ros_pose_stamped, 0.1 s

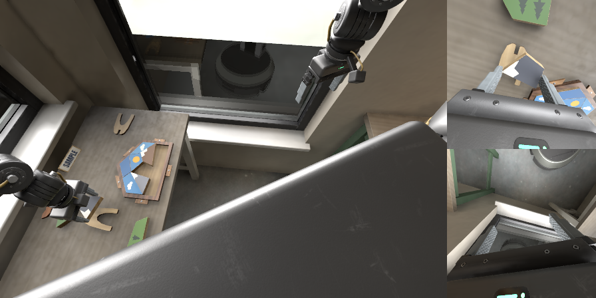R 390 -450 327, 0 0 -100, 0 100 0, 110. L 433 329 72, 0 0 -100, 89 -45 0, 77. Base. Camera 109 -26 778, 43 -19 -88, -40 -92 0
right_pose: {position: {x: 0.3901, y: -0.4496, z: 0.3271}, orientation: {x: 0.000, y: 1.000, z: 0.000, w: 0.000}}
right_gripper: {position: 0.1100}
left_pose: {position: {x: 0.4330, y: 0.3291, z: 0.0722}, orientation: {x: 0.852, y: 0.523, z: -0.002, w: 0.001}}
left_gripper: {position: 0.0767}
base: {forward: 0.0000, left: 0.0000, turn_left: 0.000}

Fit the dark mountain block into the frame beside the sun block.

right_pose: {position: {x: 0.3904, y: -0.4497, z: 0.3268}, orientation: {x: 0.000, y: 1.000, z: 0.000, w: 0.000}}
left_pose: {position: {x: 0.4555, y: 0.2793, z: 0.0726}, orientation: {x: 0.942, y: 0.335, z: -0.001, w: 0.002}}
left_gripper: {position: 0.0673}
base: {forward: -0.0001, left: 0.0000, turn_left: 0.000}
